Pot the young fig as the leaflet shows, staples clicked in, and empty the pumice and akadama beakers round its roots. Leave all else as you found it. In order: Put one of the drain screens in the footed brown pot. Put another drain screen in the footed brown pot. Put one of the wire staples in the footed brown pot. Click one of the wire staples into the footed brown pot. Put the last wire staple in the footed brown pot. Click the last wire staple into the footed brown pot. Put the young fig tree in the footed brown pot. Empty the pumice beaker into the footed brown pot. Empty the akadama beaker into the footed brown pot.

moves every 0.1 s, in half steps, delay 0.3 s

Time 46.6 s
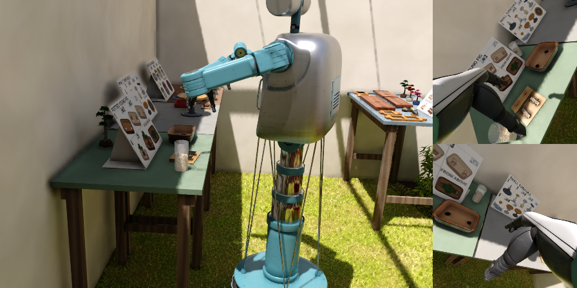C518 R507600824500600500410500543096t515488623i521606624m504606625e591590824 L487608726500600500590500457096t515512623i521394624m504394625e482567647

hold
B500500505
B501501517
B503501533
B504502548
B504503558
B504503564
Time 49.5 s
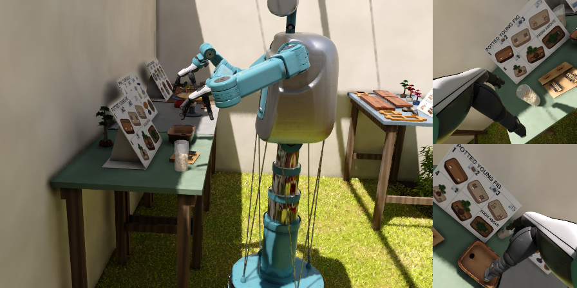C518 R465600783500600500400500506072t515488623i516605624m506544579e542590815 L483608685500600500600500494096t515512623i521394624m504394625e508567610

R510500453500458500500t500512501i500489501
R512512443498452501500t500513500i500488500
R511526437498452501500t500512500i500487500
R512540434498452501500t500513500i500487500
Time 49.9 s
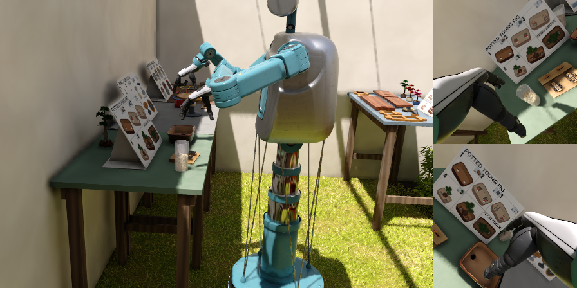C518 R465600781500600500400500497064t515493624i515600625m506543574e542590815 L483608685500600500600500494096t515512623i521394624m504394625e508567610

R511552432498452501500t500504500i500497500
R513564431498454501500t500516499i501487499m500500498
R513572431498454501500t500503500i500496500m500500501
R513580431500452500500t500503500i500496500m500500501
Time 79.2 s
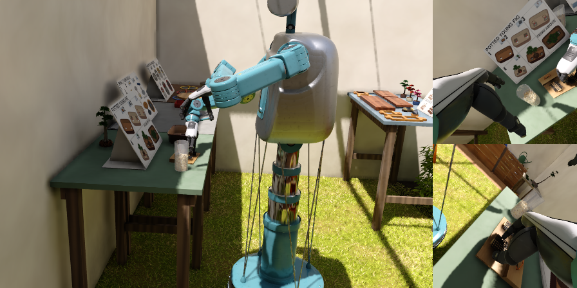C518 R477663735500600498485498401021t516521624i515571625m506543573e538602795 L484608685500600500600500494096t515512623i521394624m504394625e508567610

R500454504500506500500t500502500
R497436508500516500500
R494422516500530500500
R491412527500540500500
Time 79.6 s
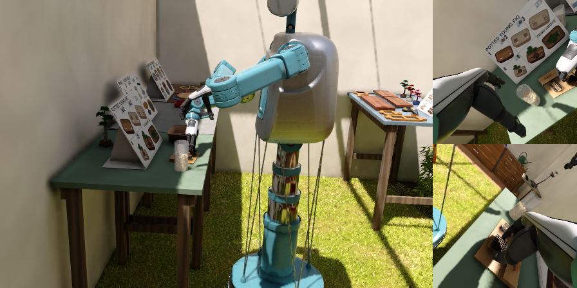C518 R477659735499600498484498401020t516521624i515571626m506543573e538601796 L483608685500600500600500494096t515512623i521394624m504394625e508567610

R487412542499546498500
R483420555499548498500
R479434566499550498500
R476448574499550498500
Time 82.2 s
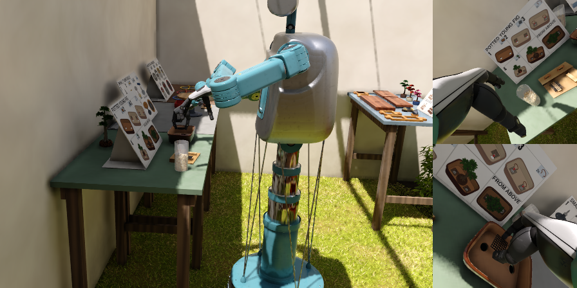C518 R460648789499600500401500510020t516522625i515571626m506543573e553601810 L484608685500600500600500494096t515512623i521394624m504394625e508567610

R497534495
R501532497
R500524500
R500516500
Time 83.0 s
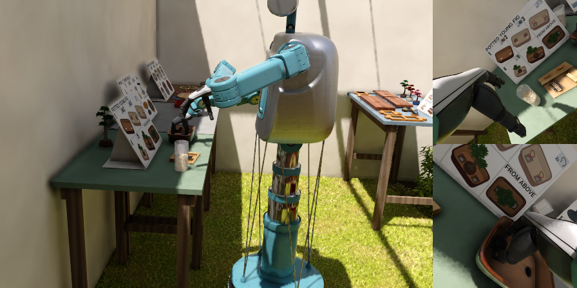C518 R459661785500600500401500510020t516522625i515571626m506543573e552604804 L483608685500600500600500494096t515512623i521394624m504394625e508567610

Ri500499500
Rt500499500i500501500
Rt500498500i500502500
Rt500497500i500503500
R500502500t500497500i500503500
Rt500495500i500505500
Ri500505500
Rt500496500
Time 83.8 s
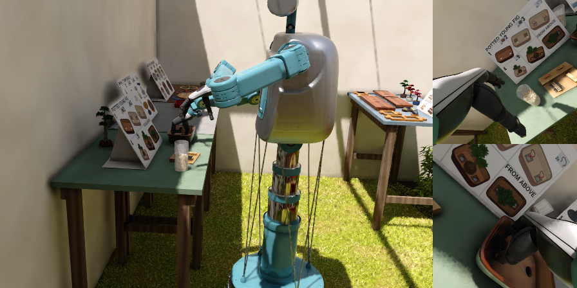C518 R459661785500600500401500510022t516521625i515572626m506543573e552604804 L484608685500600500600500494096t515512623i521394624m504394625e508567610

Rt500497500i500503500
hold
Rt501498500
Rt500501500i500499500m500500502
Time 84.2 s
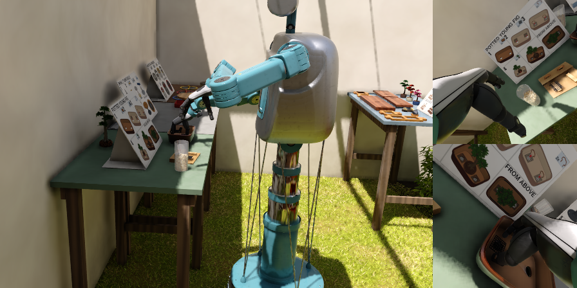C518 R459661785500600500401500510029t515516625i515577626m506543573e552604804 L484608685500600500600500494096t515512623i521394624m504394625e508567610

Rt500503500m500500501
hold
R500496500m500500499
R500472500i500499500
R500442500500498500500i500499500m500500499
R499422494500488500500
R500416487500476500500t500499500m500500501
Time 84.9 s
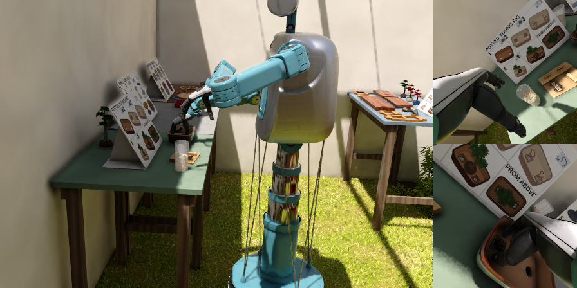C518 R459661785500600500401500510028t516517625i515577626m506543574e552604804 L484608685500600500600500494096t515512623i521394624m504394625e508567610

R503418474498466501500i500501500
R507424461498458501500
R510436444500454500500
R512452429499454498500
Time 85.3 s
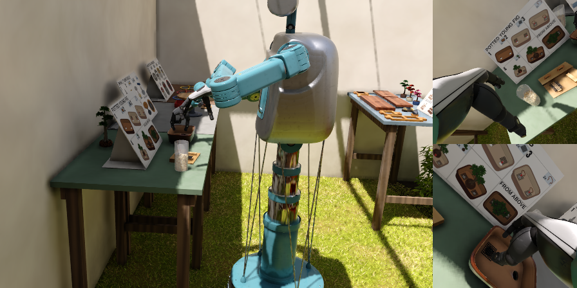C518 R459646784500600500400500501027t516518625i515576626m506543573e552600809 L484608685500600500600500494096t515512623i521394624m504394625e508567610

R513470418499454498500
R513482409498454501500
R514494402498456501500
R515506399497456499500
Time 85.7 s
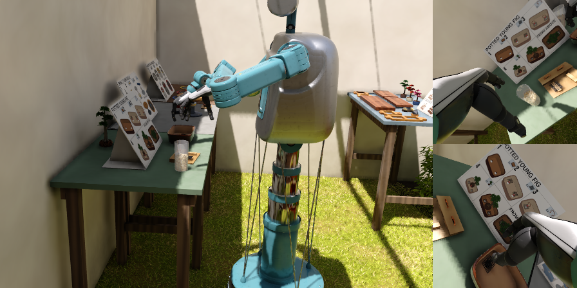C518 R461632772499600500405499469028t515517625i515577626m506543574e548595813 L484608685500600500600500494096t515512623i521394624m504394625e508567610

R516518401497454499500
R515528404498456501500
R513536409498456501500
R514542415498454501500
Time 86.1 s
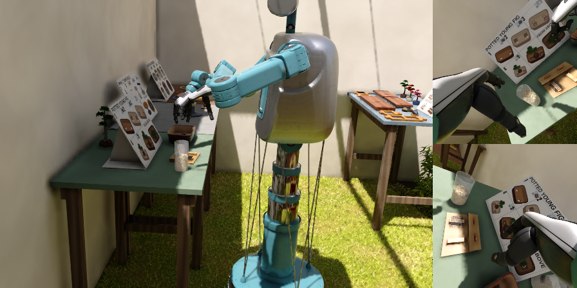C518 R464631751499600499421499439028t515517625i515577626m506543574e541596807 L484608685500600500600500494096t515512623i521394624m504394625e508567610

R511550428498454501500
R510556439498456501500
R507560454500456500500
R505558469501458502500
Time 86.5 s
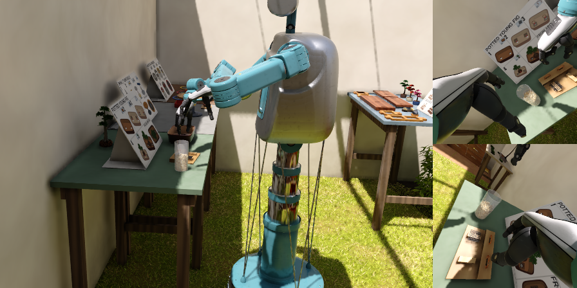C518 R467638731499600498446498416028t515517625i515577626m506543574e535598797 L484608685500600500600500494096t515512623i521394624m504394625e508567610

R503536483499474503500
hold
hold
R501500502500500500500
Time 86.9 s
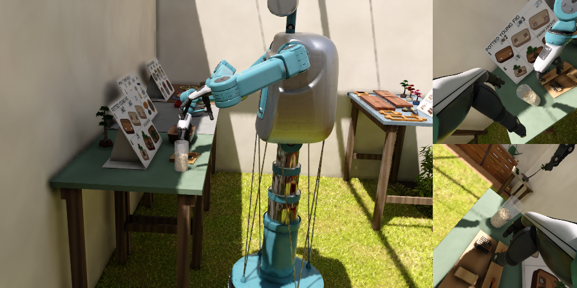C518 R469651721500600498476498403028t515517625i515577626m506543574e530598787 L483608685500600500600500494096t515512623i521394624m504394625e508567610

hold
hold
hold
R506514499
R514528497499498498500
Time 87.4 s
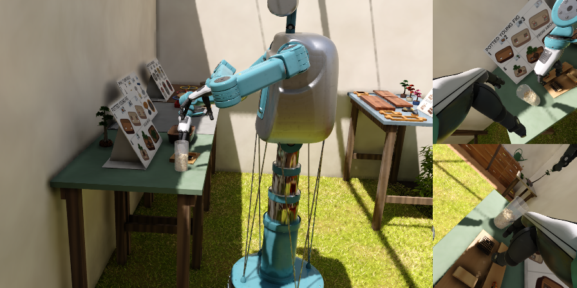C518 R469652720499600497480497402028t515517625i515577626m506543574e529598786 L483608685500600500600500494096t515512623i521394624m504394625e508567610

R518532496499496498500
R516530497
R513526498
R506520499
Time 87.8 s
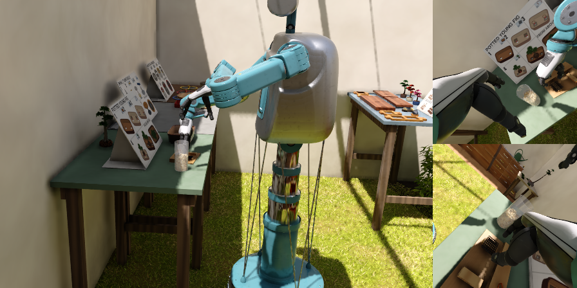C518 R471656720500600497481497402028t515517625i515577626m506543574e530599785 L483608685500600500600500494096t515512623i521394624m504394625e508567610

R502516499
R500514500
R500508500
hold
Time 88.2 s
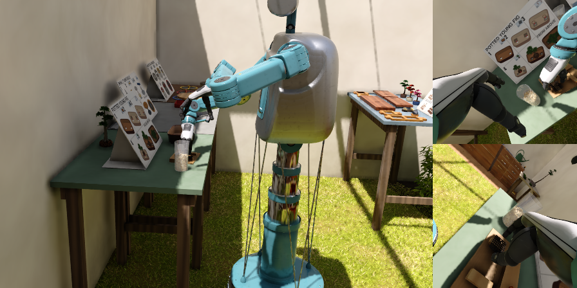C518 R473661720500600497482497402028t515517625i515577626m506543574e532601784 L484608685500600500600500494096t515512623i521394624m504394625e508567610

hold
Rt500501500i500498500
Rt500502500
Rt500503500
Ri500498500
Rm500500499
Rt500502500m500500501
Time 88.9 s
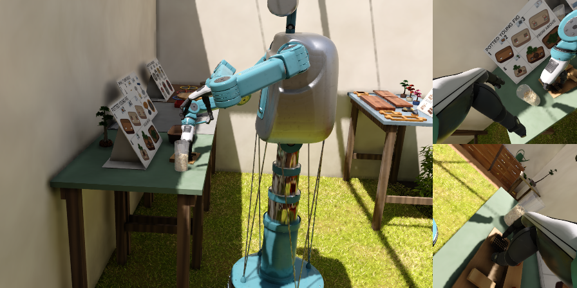C518 R473663719500600497482497402026t516518625i515576626m506543574e532602784 L483608685500600500600500494096t515512623i521394624m504394625e508567610

Ri500499500m500500499
Rt500503500i500498500m500500501
Rm500501500
Ri500498500m500500499
Rt500502500m499500500
hold
Rt500503499i500498499m500500499
Rt499502499
hold
Ri500498500
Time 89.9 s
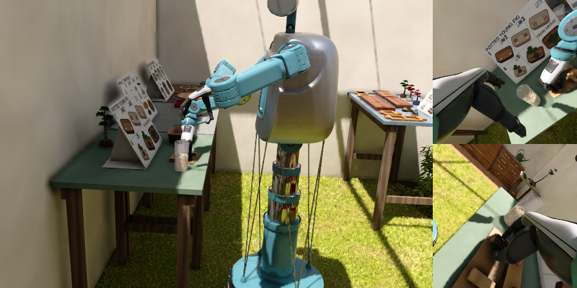C518 R473663719500600497482497402020t516523625i516572626m506543574e532602784 L483608685500600500600500494096t515512623i521394624m504394625e508567610

Rt500502500
hold
hold
R500484500
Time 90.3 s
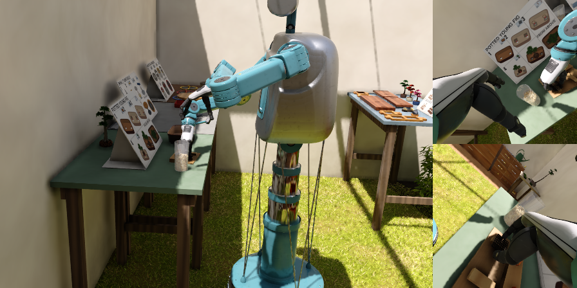C518 R473663719500600497482497402020t515523624i516572625m506544572e532602784 L483608685500600500600500494096t515512623i521394624m504394625e508567610

R498466505500502500500
R496458529500512500500
R493456555500526500500
R490458580502536499500
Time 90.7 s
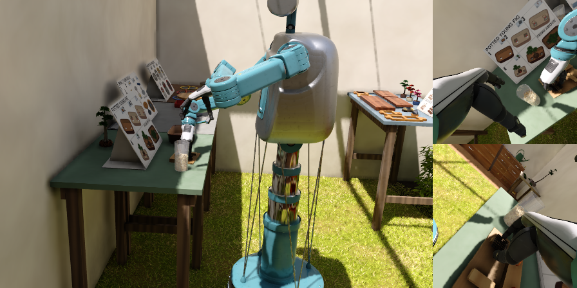C518 R473661719500600497482497402019t515523624i515572625m506543572e532601784 L483608685500600500600500494096t515512623i521394624m504394625e508567610

R488458595502540499500
R488460602500540500500
R488460602500538500500
R488462602501536497500
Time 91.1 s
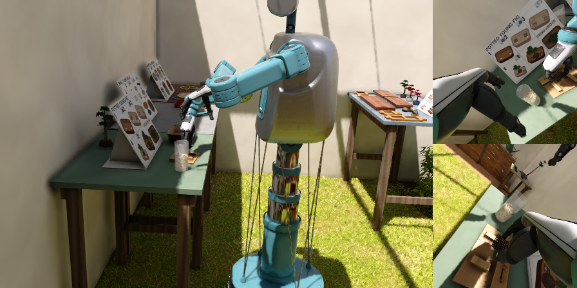C518 R472652730500600498465498406019t515523624i515572625m506543572e536600795 L483608685500600500600500494096t515512623i521394624m504394625e509567610

R488462602501534497500
R488466604500534500500
R487468605500534500500
R487470605502536499500
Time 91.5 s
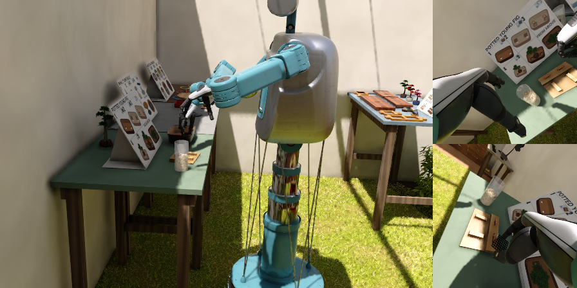C518 R469643753499600498440498420019t515523624i515572625m506543572e544596809 L484608685500600500600500494096t515512623i521394624m504394625e509567610

R487472605502536499500
R486478607502538499500
R487486609502542499500
R487498606502544499500
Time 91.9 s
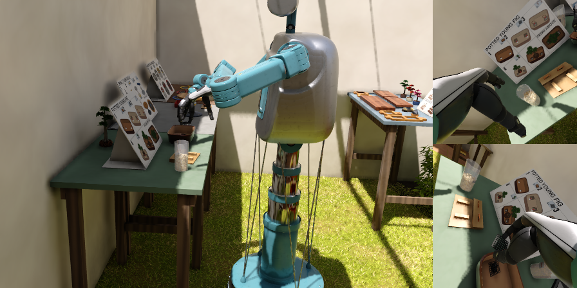C518 R466636775500600499421499439019t515523624i515572625m506543572e551591819 L484608685500600500600500494096t515512623i521394624m504394625e509567610

R488512599500546500500
R489530586500548500500
R491548569502546499500
R494562547502544499500
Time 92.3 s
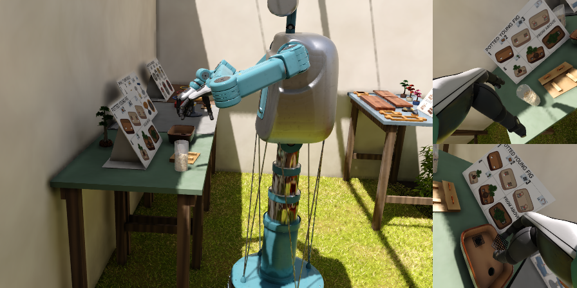C518 R464633799500600499406500466019t515523624i515572625m506543572e555586825 L484608685500600500600500494096t515512623i521394624m504394625e509567610

R497566530502540499500
R500544513503524501500
R499516503
hold
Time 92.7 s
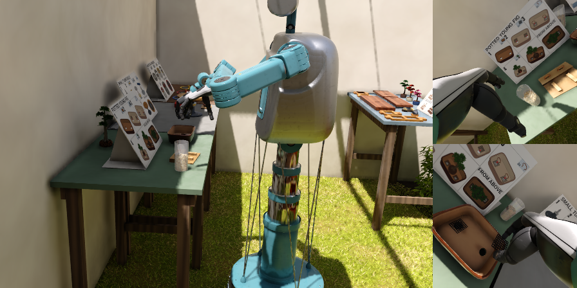C518 R462642814500600499400500500019t515523624i515572625m506543572e557589824 L483608685500600500600500494096t515512623i521394624m504394625e509567610

hold
hold
hold
hold
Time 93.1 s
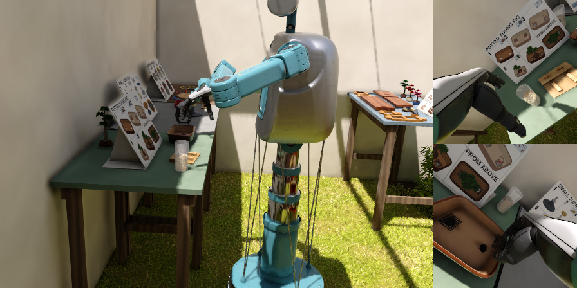C518 R462648816500600500401500510019t515523624i515572625m506543572e558592821 L484608685500600500600500494096t515512623i521394624m504394625e508567610

R499518489
R500534482
R502542481500502500500
R501540488
R501536493
R499530498
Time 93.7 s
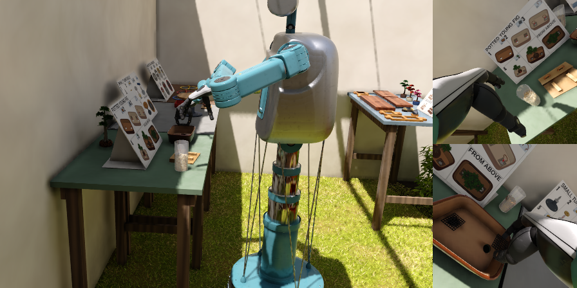C518 R462651814500600500401500510019t515523624i515572625m506543572e557594819 L484608685500600500600500494096t515512623i521394624m504394625e508567610

R500524500
R500516500
R500508500
hold
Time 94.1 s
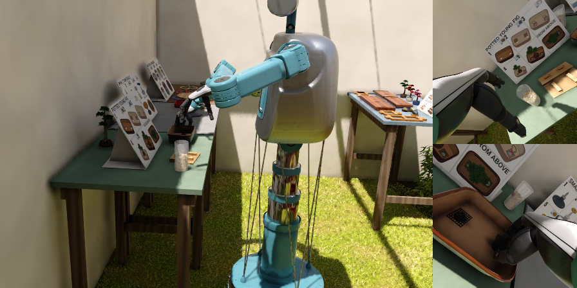C518 R462659812500600500401500511019t515523624i515572625m506543572e557597816 L484608685500600500600500494096t515512623i521394624m504394625e508567610

R500502500
Ri500499500
Rt500501500
Rt500499500i500501500
Rt500498500i500502500
Rt500497500i500502500
Rt500497500i500503500
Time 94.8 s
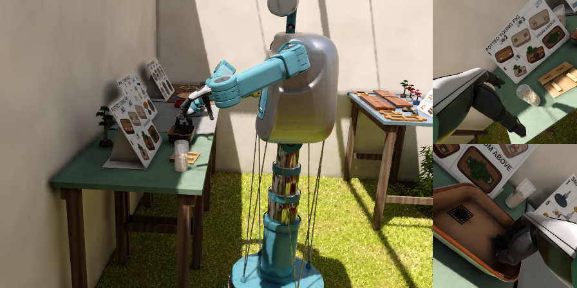C518 R462661812500600500401500511019t515523625i515572625m506543572e556597815 L484608685500600500600500494096t515512623i521394624m504394625e508567610

Rt500496500i500503500
Ri500503500
Rt500497500i500503500
hold
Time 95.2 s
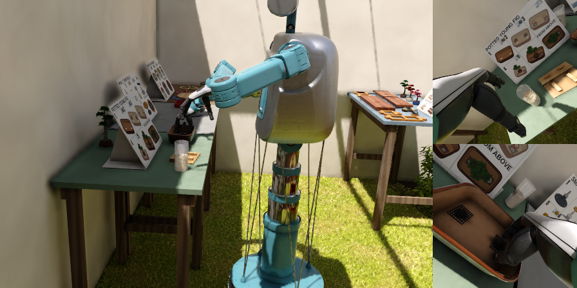C518 R462661812500600500401500511023t515521624i515575625m506543572e556597815 L484608685500600500600500494096t515512623i521394624m504394625e508567610

Rt500498500
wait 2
R500472500t501499500
R500440500t501502500i500498500m500500502
R498418496t500509500i499492500
R500414487499502498500t500512500i500489500
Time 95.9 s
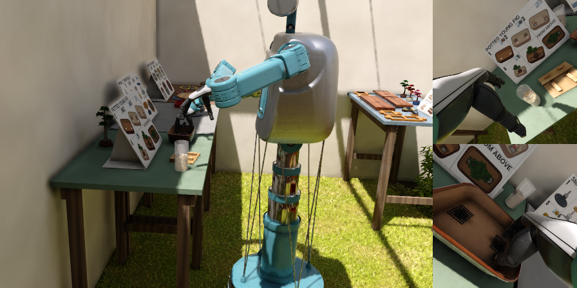C518 R462661812500600500401500511027t515518624i515577625m506543572e556597815 L484608685500600500600500494096t515512623i521394624m504394625e508567610

R500412469i500489500
R500418449500504500500t500500499i500499500m500500499
R502442426t500499500i500499500m500500501
R501468406499504498500t500499500i500499500m500501500e474514475
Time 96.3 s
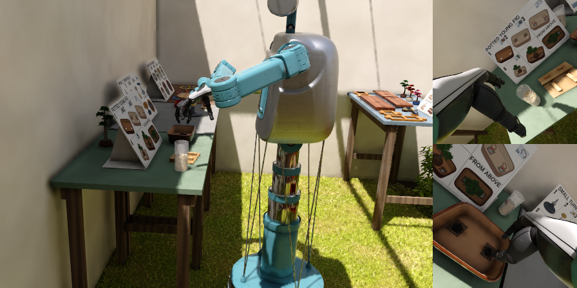C518 R462644810500600500401500512015t515526624i515569625m506543574e558593820 L484608685500600500600500494096t515512623i521394624m504394625e508567610

R502490399t500501500m500500499
R501506397500502500500t500501500m499500500
R503518396500502500500m500499500
R504526398500504500500i500499500
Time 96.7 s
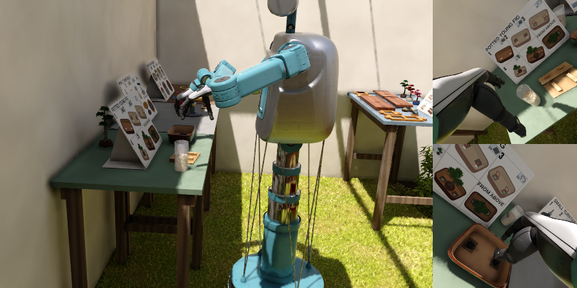C518 R462633793500600500401500515013t515527624i515567625m506544574e554594818 L484608685500600500600500494096t515512623i521394624m504394625e508567610

R503534401m500500501
R502538403500502500500i500499500m500501500
R503538405500502500500i500499500m500501499
R502540408500502500500m500501500
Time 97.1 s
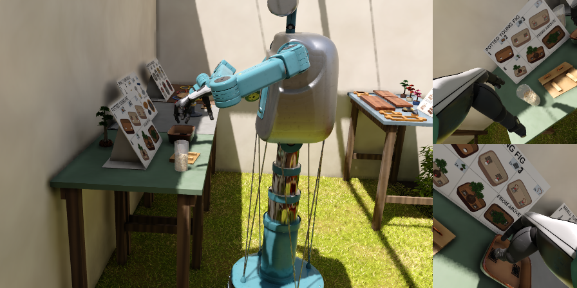C518 R463637771500600500401500517011t515527624i516565625m506543574e549601806 L484608685500600500600500494096t515512623i521394624m504394625e508567610

R502538419500502500500t500501500i500499500m500500499
R502532432500502500500e489512454
R501520462500502500500i500499500
R500506487m500500501
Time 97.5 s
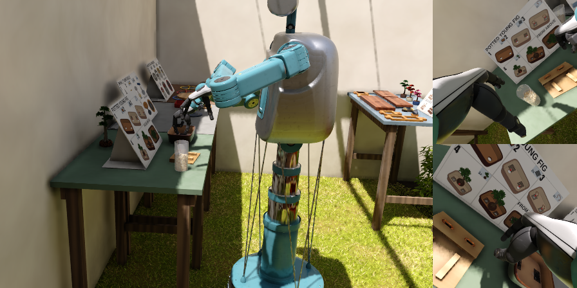C518 R463646751501600500402501518012t515527624i516564625m506544574e545607792 L484608685500600500600500494096t515512623i521394624m504394625e508567610

Ri500499500m500500501
Rt500501500i499500500
Ri500499500
Rt500502500i499500500
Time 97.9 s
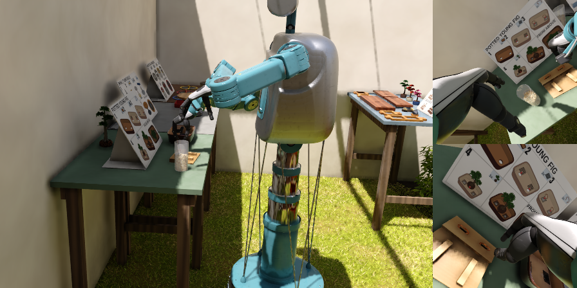C518 R463649744501600500402501520010t515528624i516564626m506544573e544609785 L483608685500600500600500494096t515512623i521394624m504394625e508567610

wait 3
R499518494
R497534486
R500534487499500503500
R500526491
